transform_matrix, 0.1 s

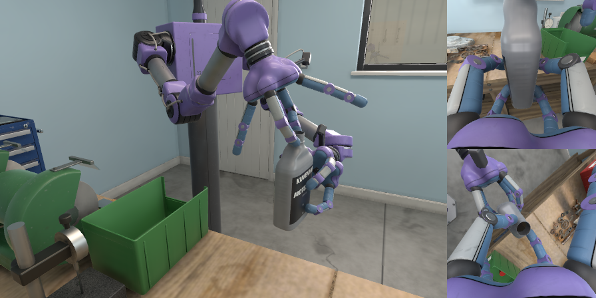R 786 -208 248, 36 25 -90, 57 -82 0, 32, tips 0 -25 179, 146 0 158, 0 27 179, -146 0 158. L 779 -185 100, 26 -95 -17, -64 -30 70, 75, tips 0 48 178, 47 -3 177, 1 -47 178, -49 0 178. Camera 1202 -677 421, -79 53 -31, 56 83 -3
right matrix: 0.738 0.571 0.359 0.786 0.513 -0.821 0.251 -0.208 0.438 -0.001 -0.899 0.248; gripper: 0.032; thumb: 0.000 -0.025 0.179; index: 0.146 0.000 0.158; middle: 0.000 0.027 0.179; ring: -0.146 0.000 0.158
left matrix: 0.719 -0.645 0.261 0.779 0.074 -0.302 -0.950 -0.185 0.692 0.702 -0.169 0.100; gripper: 0.075; thumb: 0.000 0.048 0.178; index: 0.047 -0.003 0.177; middle: 0.001 -0.047 0.178; ring: -0.049 0.000 0.178

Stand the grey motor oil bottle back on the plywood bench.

right gripper: 0.015; thumb: 0.000 -0.022 0.179; middle: 0.000 0.023 0.179
left matrix: 0.717 -0.646 0.262 0.778 0.078 -0.298 -0.951 -0.185 0.693 0.703 -0.163 0.102; gripper: 0.060; thumb: 0.001 0.037 0.174; index: 0.034 0.011 0.172; middle: -0.011 -0.029 0.171; ring: -0.034 -0.011 0.172
